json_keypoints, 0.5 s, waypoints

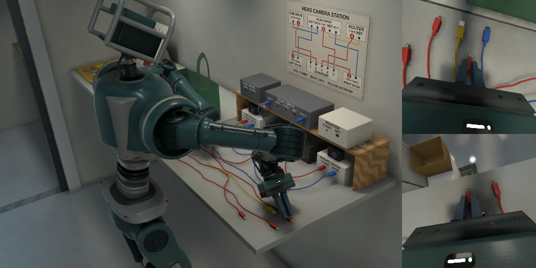R 351 -345 19, -1 -58 -82, -100 2 0, 11. L 361 250 18, 1 57 -82, 100 -2 0, 11. Base. Camera -390 -1240 933, 40 79 -46, 86 -49 -9
{"right": {"points": [352.7, -276.2, 116.7, 366.3, -345.5, 18.5, 335.5, -344.9, 18.6]}, "left": {"points": [360.4, 181.2, 116.9, 376.8, 249.7, 18.5, 346.1, 250.2, 18.5]}, "base": [0.0, 0.0, 0.000]}

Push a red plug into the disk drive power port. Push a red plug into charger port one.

{"right": {"points": [330.5, -238.5, 255.2, 353.2, -304.0, 156.8, 333.6, -307.7, 156.8]}, "left": {"points": [338.9, 176.1, 177.6, 363.8, 241.0, 79.3, 344.3, 245.3, 79.3]}, "base": [0.1, 0.0, 0.000]}
